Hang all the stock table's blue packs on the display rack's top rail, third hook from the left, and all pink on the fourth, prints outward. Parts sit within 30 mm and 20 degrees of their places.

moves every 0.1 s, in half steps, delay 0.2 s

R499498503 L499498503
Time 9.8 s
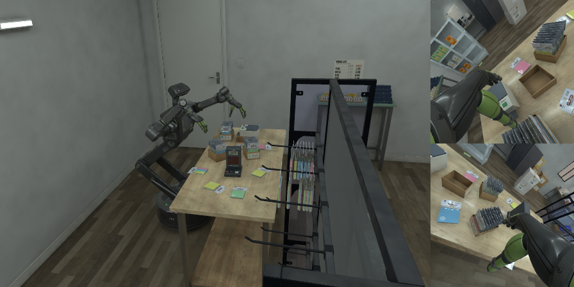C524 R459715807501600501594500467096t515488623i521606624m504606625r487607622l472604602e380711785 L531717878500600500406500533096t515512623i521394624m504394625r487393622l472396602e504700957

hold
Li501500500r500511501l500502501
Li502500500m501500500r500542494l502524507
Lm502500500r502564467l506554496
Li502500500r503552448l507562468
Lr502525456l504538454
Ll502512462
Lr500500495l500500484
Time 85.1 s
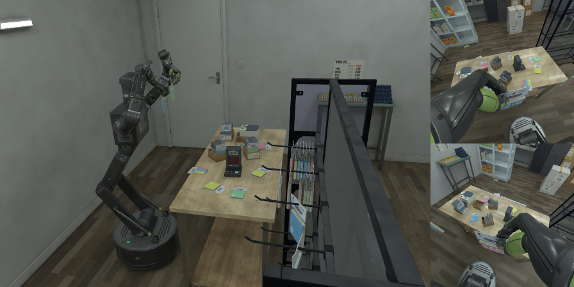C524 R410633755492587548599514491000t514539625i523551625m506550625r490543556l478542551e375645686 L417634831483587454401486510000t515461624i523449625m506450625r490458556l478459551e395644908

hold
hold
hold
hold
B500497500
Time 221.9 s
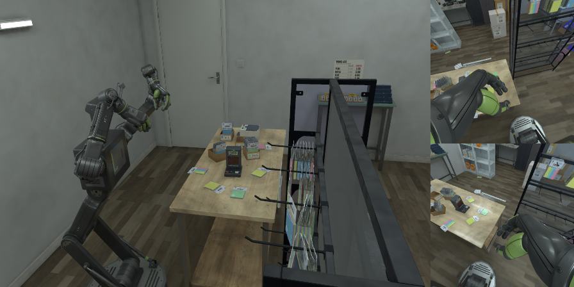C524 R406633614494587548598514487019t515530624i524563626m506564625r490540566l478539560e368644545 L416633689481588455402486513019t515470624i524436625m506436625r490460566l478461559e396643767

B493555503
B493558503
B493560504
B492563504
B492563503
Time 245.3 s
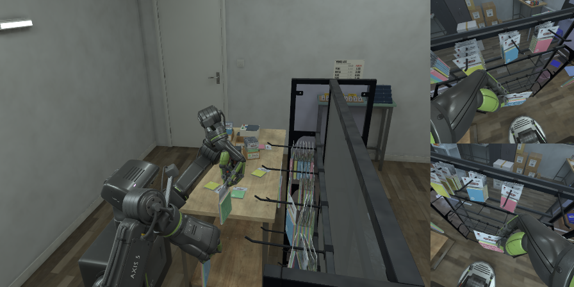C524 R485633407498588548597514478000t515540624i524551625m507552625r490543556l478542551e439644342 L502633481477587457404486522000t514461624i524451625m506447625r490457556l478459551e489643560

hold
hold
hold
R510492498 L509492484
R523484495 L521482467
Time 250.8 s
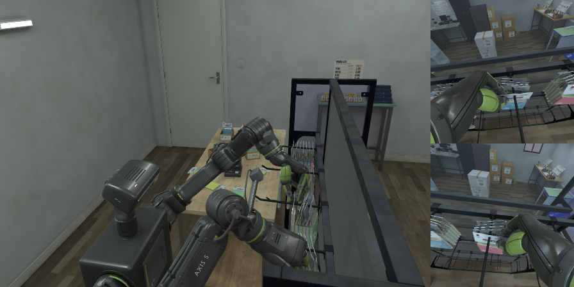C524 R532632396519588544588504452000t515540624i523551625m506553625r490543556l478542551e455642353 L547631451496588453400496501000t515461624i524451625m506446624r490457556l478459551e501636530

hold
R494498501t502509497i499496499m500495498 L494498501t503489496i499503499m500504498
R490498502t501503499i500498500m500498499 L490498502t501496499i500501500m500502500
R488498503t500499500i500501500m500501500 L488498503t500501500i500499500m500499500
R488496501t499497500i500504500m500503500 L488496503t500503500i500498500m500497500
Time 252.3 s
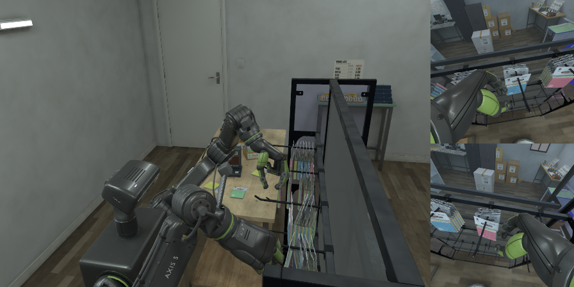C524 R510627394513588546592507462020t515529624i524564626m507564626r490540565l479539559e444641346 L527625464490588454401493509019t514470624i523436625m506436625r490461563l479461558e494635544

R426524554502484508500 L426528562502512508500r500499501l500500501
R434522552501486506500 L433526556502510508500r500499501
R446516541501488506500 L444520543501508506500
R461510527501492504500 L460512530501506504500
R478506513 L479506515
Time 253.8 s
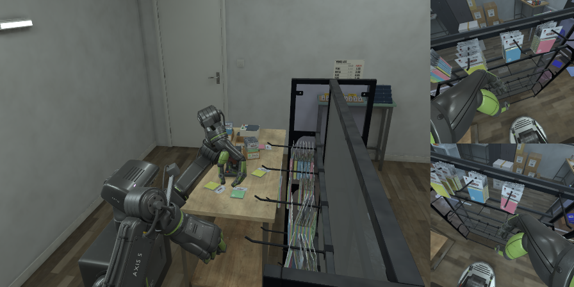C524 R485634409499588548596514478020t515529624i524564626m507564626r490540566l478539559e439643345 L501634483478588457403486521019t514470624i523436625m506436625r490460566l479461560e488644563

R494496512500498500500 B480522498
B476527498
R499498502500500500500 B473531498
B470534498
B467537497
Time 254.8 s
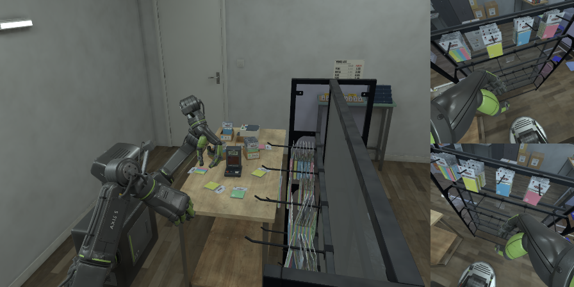C524 R462634448499588548596514477020t515529624i524564626m507564626r490540566l478539559e414644386 L480633521478588457404486522019t514470624i523436625m506436625r490460566l479461560e467644603

B453553496
B452554496
B452555496
L497498503 B452554496
B451555496
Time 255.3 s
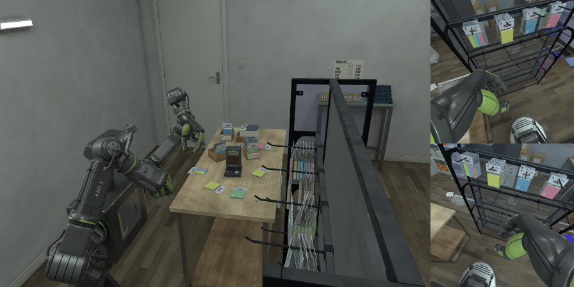C524 R444633481500588548596514475020t515529624i524564626m507564626r490540566l478539559e395644420 L463633554477588458404486524019t514470624i523436625m506436625r490460566l479461560e451644636

B451555496
B452554496
B454552496
B455551496
B456549497
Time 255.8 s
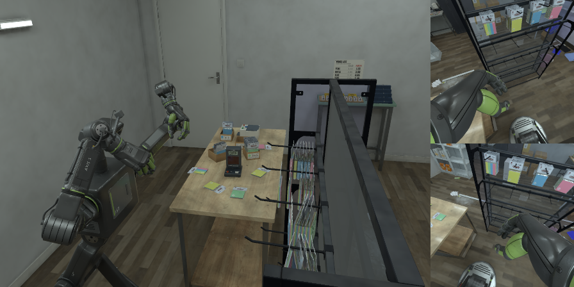C524 R425633516501588548595514474020t515529624i524564626m507564626r490540566l478539559e375644455 L445633589476588458404486525019t514470624i523436625m506436625r490460566l479461560e434644670

B458547497
B461545497
B464542497
B466538497
B469534497
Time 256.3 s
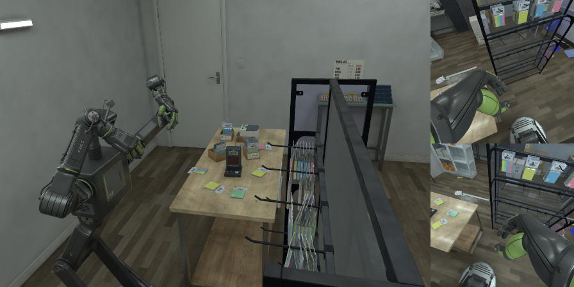C524 R409633546501588548595514472020t515529624i524564626m507564626r490540566l478539559e360644485 L430633619476588458405486526019t514470624i523436625m506436625r490460566l479461560e421644700

B472531498
B476527498
B480523498
B484518499
B487514499
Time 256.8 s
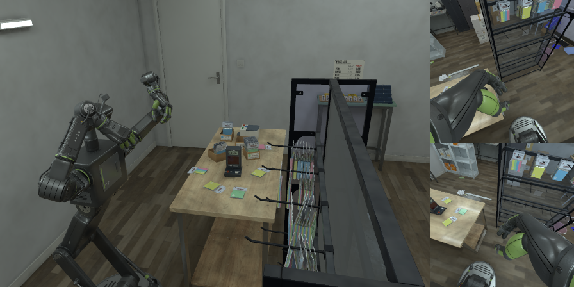C524 R399633567502588548595514471020t515529624i524564626m507564626r490540566l478539559e349644504 L420633639476588458405486527019t514470624i523436625m506436625r490460566l479461560e413644719

B492509499
B496504500
B499502500
B499504500
B499507499
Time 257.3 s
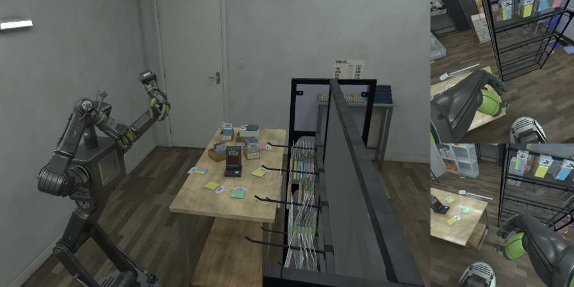C524 R396633573502588548595514471020t515529624i524564626m507564626r490540566l478539559e346644510 L417633645475588458405486528019t514470624i523436625m506436625r490460566l479461560e410644724

B498511499
B496515499
B495519499
B495522499
B494525498
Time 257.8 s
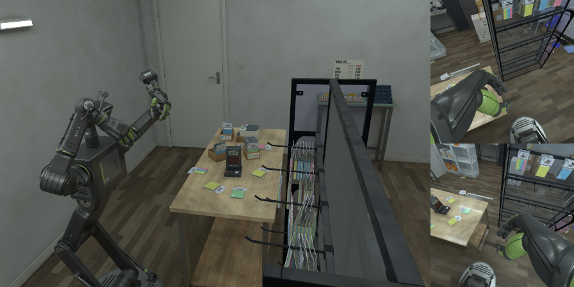C524 R396634577502588548595514471020t515529624i524564626m507564626r490540566l478539559e347643517 L418633650475588459405486528019t514470624i523436625m506436625r490460566l479461560e411644731

B493529498
B493532498
B492535498
B491538498
B490542497
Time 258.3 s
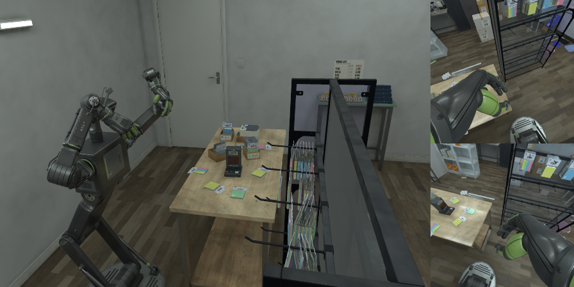C524 R397633593502588548595514470020t515529624i524564626m507564626r490540566l478539559e347644533 L419633665475588459405486528019t514470624i523436625m506436625r490460566l479461560e413644746

B490545497
B489548497
B489549497
B488552497
B488554497
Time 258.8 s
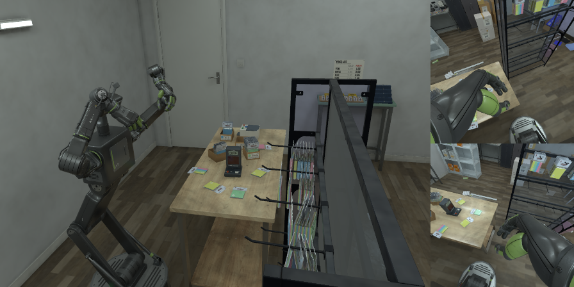C524 R398633617503588548594514469020t515529624i524564626m507564626r490540566l478539559e348644558 L421633688475588459405486529019t514470624i523436625m506436625r490460566l479461560e416644771

B487556496
B486559496
B486561496
B486562496
B486563496
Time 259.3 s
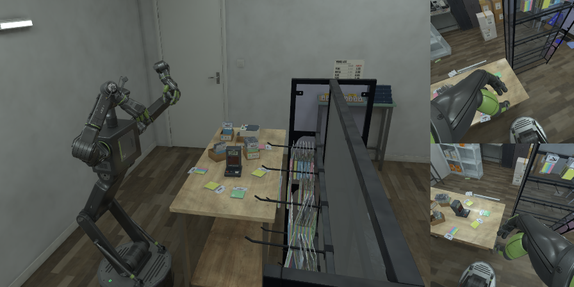C524 R400634647503588548594514468020t515529624i524564626m507564626r490540566l478539559e349644590 L424633718474588460406486531019t514470624i523436625m506436625r490460566l479461560e420644802

B485565496
B485565496
B485566496
B485567495
B485567495
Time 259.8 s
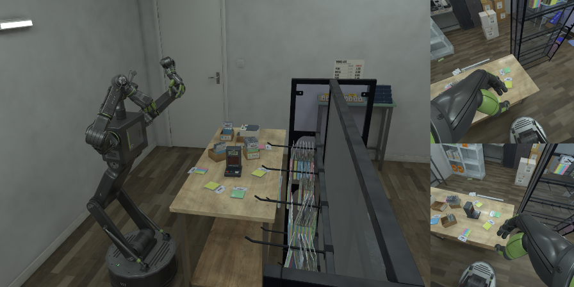C524 R403633682504588548593514467020t515529624i524564626m507564626r490540566l478539559e351644625 L429633753473588460406486532019t514470624i523436625m506436625r490460566l479461560e426644836

B484568496
B484568496
B484568496
B485567496
B485566496
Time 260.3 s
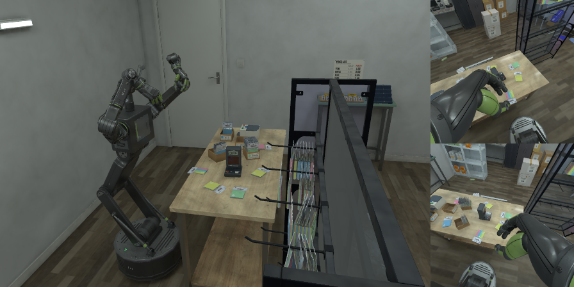C524 R407633718505588548593514465020t515529624i524564626m507564626r490540566l478539559e354644663 L433633789473588460407486534019t514470624i523436625m506436625r490460566l479461560e432644872

B485566495
B485564496
B486563496
B486561496
B486560496
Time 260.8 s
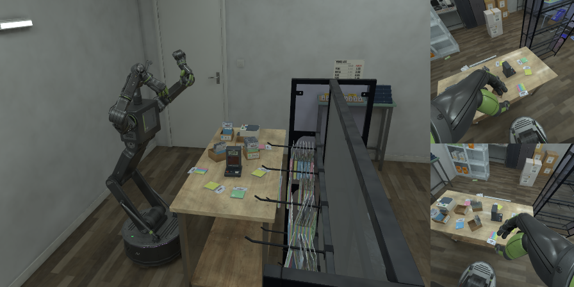C524 R411633754506588548592514464020t515529624i524564626m507564626r490540566l478539559e357644698 L439634824472588461407486535019t514470624i523436625m506436625r490460566l479461560e438644907

B486559496
B487557496
B488554497
B488552497
B489549497
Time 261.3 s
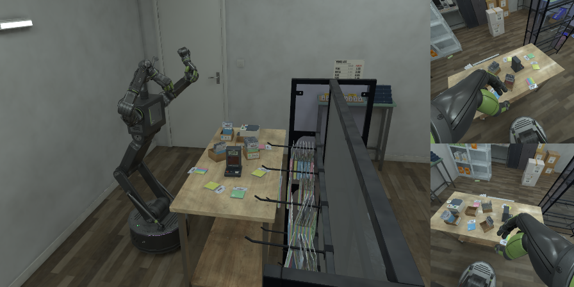C524 R415633782506588548592514462020t515529624i524564626m507564626r490540566l478539559e360644724 L443633852471588461408486537019t514470624i523436625m506436625r490460566l479461560e443644931

B489547497
B490544497
B490541497
B491538498
B492535498
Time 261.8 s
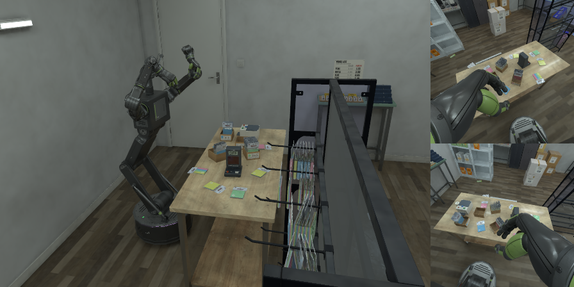C524 R419633808507588548591514461020t515529624i524564626m507564626r490540566l478539559e363644751 L448634878471588461408486538019t514470624i523436625m506436625r490460566l479461560e449644957

B493532498
B493529498
B494525498
B495522498
B496518499
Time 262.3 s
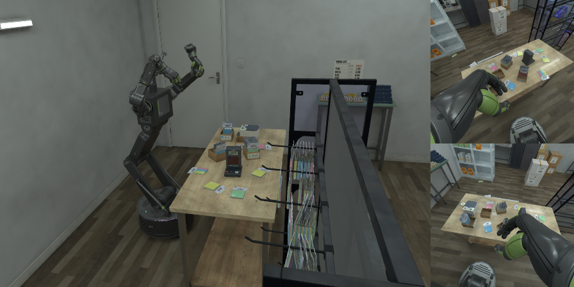C524 R422633828507588548591514461020t515529624i524564626m507564626r490540566l478539559e365644772 L452634897471588462409486538019t514470624i523436625m506436625r490460566l479461560e454644978

B497514499
B498511499
B498507500
B499503500
hold
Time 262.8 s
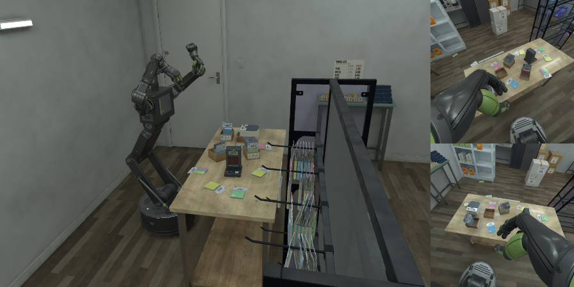C524 R423633836507588548591514460020t515529624i524564626m507564626r490540566l478539559e366644780 L453633905471588462409486539019t514470624i523436625m506436625r490460566l479461560e455644985

hold
hold
hold
hold
R515508504500504504500t500498500i500502500m500502500
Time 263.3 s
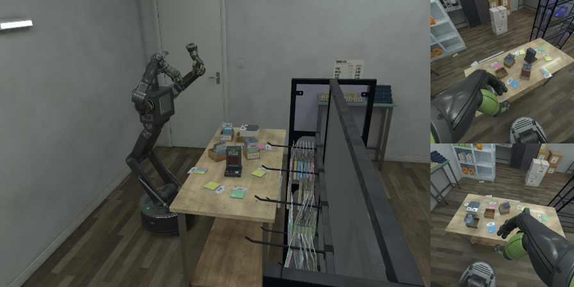C524 R423633836507588548591514460020t515529624i524564626m507564626r490540566l478539559e366644780 L453633905471588462409486539019t514470624i523436625m506436625r490460566l479461560e455644985

R537518504501510508500t500486500i500514500m500514500
R561532504504516514500t500474500i500526500m500526500
R577542506504520518500t500466500i500534500m500534500
R586554508503522521500t500470498i500528498m500529499
R590564511501524522500i500516498
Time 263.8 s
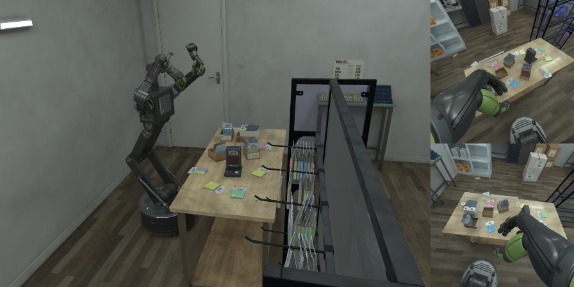C524 R433639837505587549585522453056t515512625i524583626m507583626r490540566l478539559e374643782 L453633905471588462409486539019t514470624i523436625m506436625r490460566l479461560e455644985

R588574511498526521500i500507498
R583580509495528518500e559502529
R578584509492528517500e558504531
R574586509490526517500e559510535
R569592509489524516500
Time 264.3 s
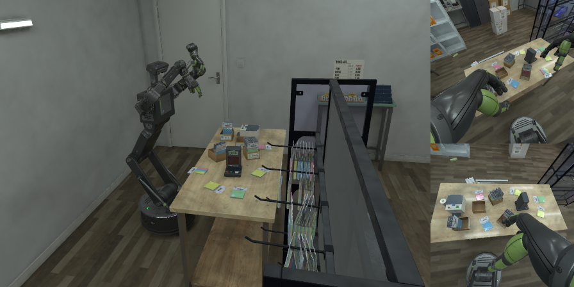C524 R457658839499588547566536434096t515488623i524606624m507606625r490540566l478539559e391644790 L453633905471588462409486539019t514470624i523436625m506436625r490460566l479461560e455644985

R564594507488524512500
R558598507483524512500
R552602510481524511500
R546604510479522507500e555528546
R543606509477522503500e552530549
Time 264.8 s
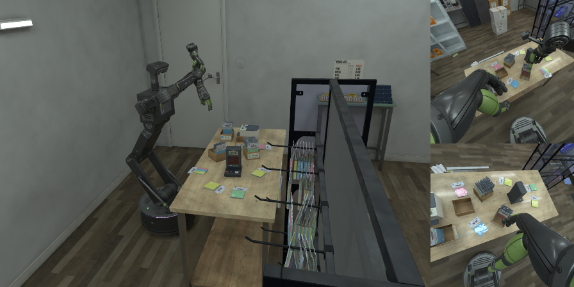C524 R475685841495593536544534417096t515488623i524606624m507606625r490540566l478539559e408650801 L453633905471588462409486539019t514470624i523436625m506436625r490460566l479461560e455644985

R539606509475520502500e552536554
R533608511472518501500e552544558
R531610515471516498500e550548563
R529610516469514494500e547556567
R518604512475510493500e539566553
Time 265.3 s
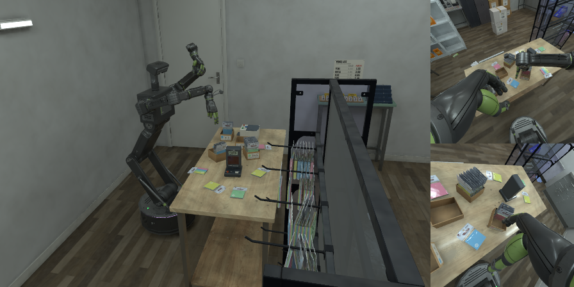C524 R487715843496599514526515404096t515488623i524606624m507606625r490540566l478539559e422661816 L453633906471588462409486539019t514470624i523436625m506436625r490460566l479461560e455644985

R510598507483504496500e526586530
R501590502492502497500e516592511
R497578499e507582501
R497556497e503564503
R497540499e498550501
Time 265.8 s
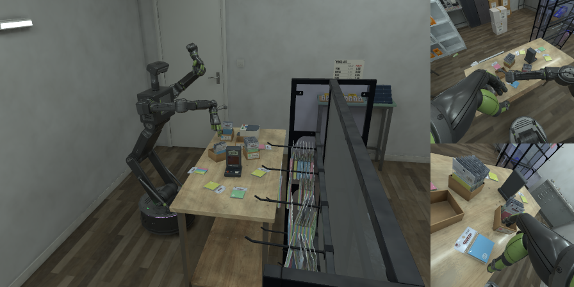C524 R492742845500600498520498402096t515488623i524606624m507606625r490540566l478539559e428682823 L453633906471588462409486539019t514470624i523436625m506436625r490460566l479461560e455644985

R498518501e499530503
Re498510501
R496498500
hold
hold
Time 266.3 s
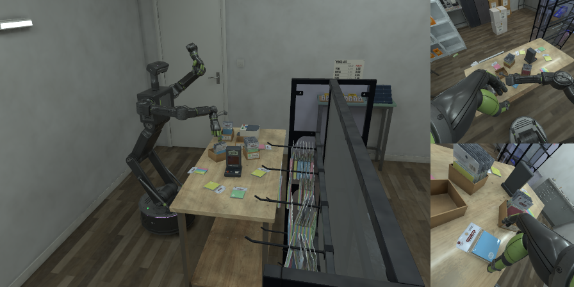C524 R492749845501600498520498402096t515488623i524606624m507606625r490540566l478539559e428688823 L453633906471588462409486539019t514470624i523436625m506436625r490460566l479461560e455643985

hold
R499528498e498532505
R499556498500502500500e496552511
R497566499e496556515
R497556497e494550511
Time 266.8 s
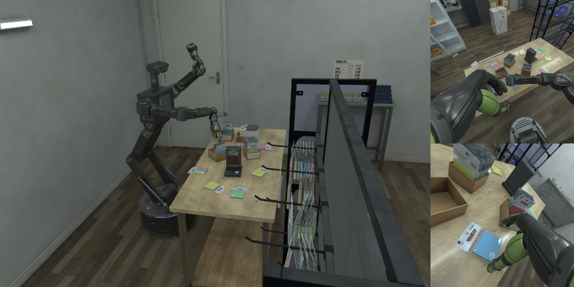C524 R492756845500600498519498402096t515488623i524606624m507606625r490540566l478539559e427694824 L453634906471588462409486539019t514470624i523436625m506436625r490460566l479461560e455644985

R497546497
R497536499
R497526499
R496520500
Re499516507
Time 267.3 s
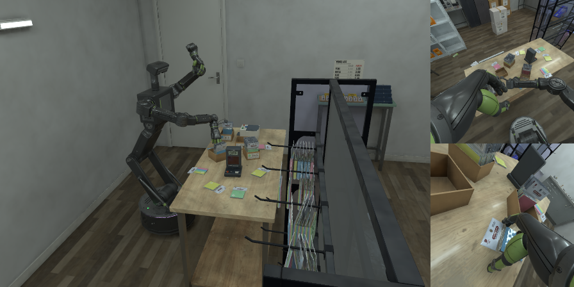C524 R492767845501600497519497402096t515488623i524606624m507606624r490540566l478539559e426703826 L453633906471588462409486539019t514470624i523436625m506436625r490460566l479461560e455644985

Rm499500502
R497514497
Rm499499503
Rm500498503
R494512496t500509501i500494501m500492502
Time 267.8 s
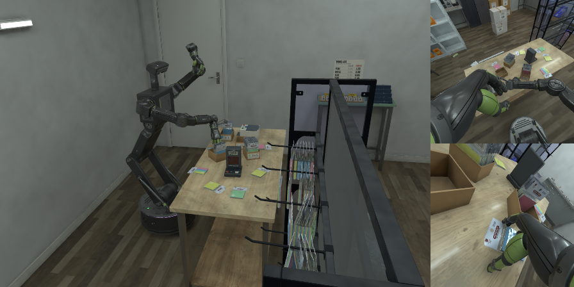C524 R492768845501600495519495402096t515488623i524606624m506607624r490540566l478539559e426704827 L453634906471588462409486539019t514470624i523436625m506436625r490460566l479461560e455644985

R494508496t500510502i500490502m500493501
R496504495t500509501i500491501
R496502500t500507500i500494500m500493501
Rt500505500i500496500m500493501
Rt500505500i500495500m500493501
